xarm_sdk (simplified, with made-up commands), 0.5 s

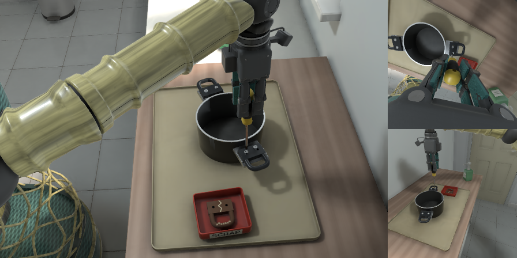R 833 -62 243, 0 0 -100, 32 -95 0, 27. Camera 845 -688 836, -13 67 -73, 99 14 -5
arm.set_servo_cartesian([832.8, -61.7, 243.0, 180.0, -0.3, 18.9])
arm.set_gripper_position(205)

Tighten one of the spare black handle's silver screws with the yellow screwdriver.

arm.set_servo_cartesian([832.1, -65.1, 242.8, 179.9, -0.3, 19.0])
arm.set_gripper_position(133)
